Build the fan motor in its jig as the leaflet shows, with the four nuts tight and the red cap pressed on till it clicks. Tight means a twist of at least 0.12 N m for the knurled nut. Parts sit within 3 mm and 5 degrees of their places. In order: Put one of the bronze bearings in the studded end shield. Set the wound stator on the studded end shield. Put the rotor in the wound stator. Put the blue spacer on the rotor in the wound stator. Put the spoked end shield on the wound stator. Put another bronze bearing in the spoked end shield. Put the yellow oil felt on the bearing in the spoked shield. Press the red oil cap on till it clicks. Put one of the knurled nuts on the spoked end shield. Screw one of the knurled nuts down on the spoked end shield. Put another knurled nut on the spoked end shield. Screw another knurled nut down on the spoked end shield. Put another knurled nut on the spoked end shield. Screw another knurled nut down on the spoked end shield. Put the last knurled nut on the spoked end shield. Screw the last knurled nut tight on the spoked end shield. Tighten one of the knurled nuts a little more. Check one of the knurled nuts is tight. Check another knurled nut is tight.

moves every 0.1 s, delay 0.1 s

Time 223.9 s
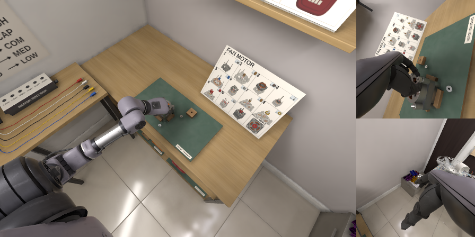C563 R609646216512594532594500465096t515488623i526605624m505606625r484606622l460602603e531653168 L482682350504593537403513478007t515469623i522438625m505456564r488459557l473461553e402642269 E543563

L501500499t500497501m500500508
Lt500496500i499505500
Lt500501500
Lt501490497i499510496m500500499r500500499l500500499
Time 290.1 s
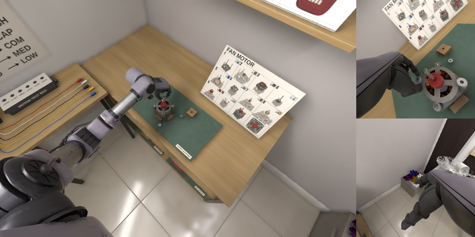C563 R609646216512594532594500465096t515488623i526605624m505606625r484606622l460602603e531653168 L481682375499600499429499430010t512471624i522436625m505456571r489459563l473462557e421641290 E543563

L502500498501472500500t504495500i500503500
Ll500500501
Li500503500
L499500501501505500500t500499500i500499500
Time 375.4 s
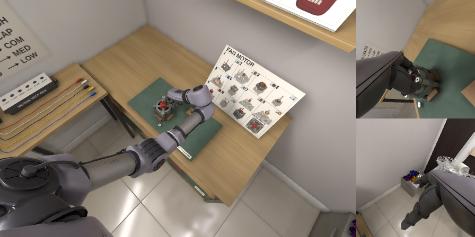C563 R609646216511594532594500465096t515488623i526605624m505606625r484606622l460602603e531653168 L494682362464593489556512418002t514465624i521441625m505456571r489460562l473462556e478637284 E543563

L499500496501555500500m500500497r500500497l500500498
L498500497501554500500m500500497l500499498
L498500498501554500500i499515494m500500497r500499497l500499498
L498500498500553499500
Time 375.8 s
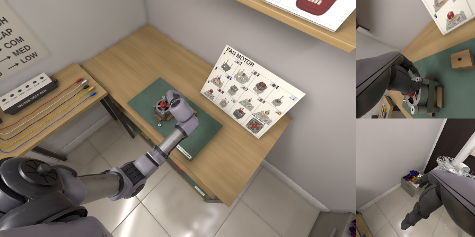C563 R609646216511594532594500465096t515488623i526605624m505606625r484606622l460602603e532653168 L493682362467593519479512403001t514465624i522441625m505456567r489460559l473462553e459650265 E543563

L497500498500553499500m500500497l500499498
L498499499500549499500t504486495r500499499
L499499499500530499500
Lm500499499r500499499l500499499
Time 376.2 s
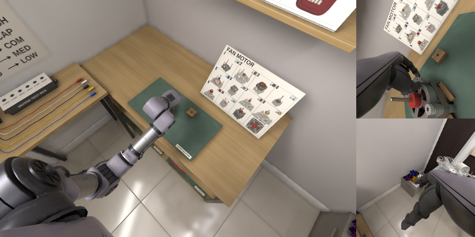C563 R609646216511594532594501465096t515488623i526605624m505606625r484606622l460602603e532653168 L493682362487592536420512441001t515465624i522441625m505456563r488459557l472460551e436652265 E543563

L501500499500502499500
hold
hold
Lt503489497i499512496r500499500
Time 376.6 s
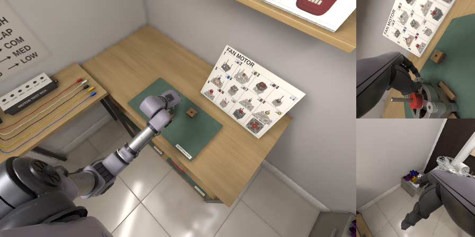C563 R609646216512594532594500465096t515488623i526605624m505606625r484606622l460602603e531653168 L493682362490592537418513445002t514465624i522441625m505455563r488458556l472460551e432651267 E543563

L500500500499501500500t501496499i500504499r500499500
Lt500501500i500499500r500501500
L501500500500496500500r500501500
L501500500500477500500t500501500i500499500
L502501501500459500500
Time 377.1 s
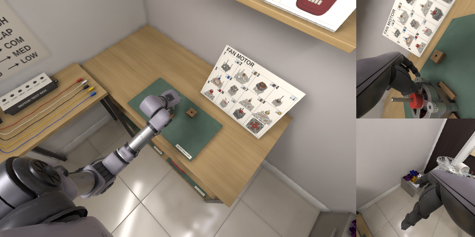C563 R609646216512594532594500465096t515488623i526605624m505606625r484606622l460602603e531653168 L493682362487593536421513440005t514467624i522439625m505455563r488458556l472460551e437652265 E543563

L504501501500450500500t500502500i500499500
L503500501500447500500
L503500502501445501500
L503500502500446501500t502502500
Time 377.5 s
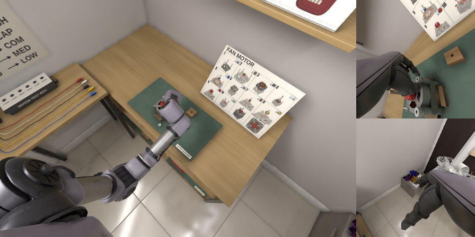C563 R609646216512594532594500465096t515488623i526605624m505606625r484606622l460602603e531653168 L493682362468593517485512402007t513468624i522438625m505455563r488458556l472460551e461649266 E543563

L502499503500446501500t501502500m500501505r500501504l500502504
L500499504500445501500i500499500m500502507r500502506l500501504
L500499503500447501500m500501507l500501504
L499499502499450501500i500500501m500500507r500501507l500501506
